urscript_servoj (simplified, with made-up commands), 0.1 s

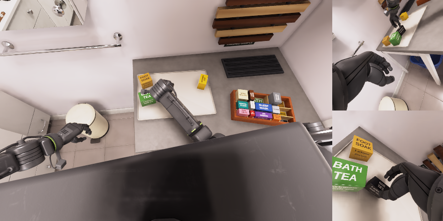R joints 9 -1 -29 90 -26 -76 55, 494 -78 81, 0 0 -100, 91 -41 0, 36, tips 13 15 104, 20 63 106, 5 64 105, -8 34 56, -18 33 50. L joints 4 88 -58 125 2 -12 57, 323 284 140, 8 -6 -99, -78 61 -10, 12, tips 13 -26 105, 20 -52 105, 6 -51 105, -9 -34 56, -18 -33 50. Torso joints 883. Base. Head -12 66. Camera 111 -10 730, 40 -8 -91, -20 -98 0
right: servoj([0.1570, -0.0163, -0.5002, 1.5746, -0.4574, -1.3309, 0.9516])
right: rq_move(142)
right: set_thumb([0.013, 0.015, 0.104])
right: set_index([0.020, 0.063, 0.106])
right: set_middle([0.005, 0.064, 0.105])
right: set_ring([-0.008, 0.034, 0.056])
right: set_little([-0.018, 0.033, 0.050])
left: servoj([0.0717, 1.5277, -1.0103, 2.1824, 0.0322, -0.2168, 0.9943])
left: rq_move(216)
left: set_thumb([0.013, -0.026, 0.105])
left: set_index([0.020, -0.052, 0.105])
left: set_middle([0.006, -0.051, 0.105])
left: set_ring([-0.009, -0.034, 0.056])
left: set_little([-0.018, -0.033, 0.050])
set_torso([0.883])
set_base([0.000, 0.000, 0.0000])
set_head([-0.2024, 1.1511])

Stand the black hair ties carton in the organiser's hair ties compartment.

right: servoj([0.1559, -0.0162, -0.5006, 1.5697, -0.4586, -1.3250, 0.9548])
right: set_thumb([0.012, 0.015, 0.105])
right: set_middle([0.005, 0.063, 0.105])
right: set_little([-0.018, 0.033, 0.049])
left: rq_move(217)
left: set_thumb([0.013, -0.026, 0.104])
left: set_middle([0.006, -0.051, 0.104])
set_head([-0.2023, 1.1497])
